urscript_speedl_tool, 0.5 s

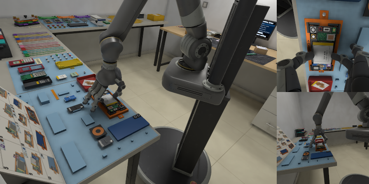R -96 502 658, -4 100 1, -79 -2 -61, 50, tips 0 -38 162, 30 95 177, 0 35 163, -30 105 172. Base. Camera 534, 6 56 83, 99 -10 0

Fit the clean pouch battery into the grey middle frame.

speedl(in_tool([0.005, -0.005, 0.007, 0.02, 0.03, 0.00]), a=5)
rq_move(197)
set_thumb([0.000, 0.000, 0.000])
set_index([0.000, 0.000, 0.000])
set_middle([0.000, 0.000, 0.000])
set_ring([0.000, 0.000, 0.000])
set_base([0.000, 0.000, 0.000])
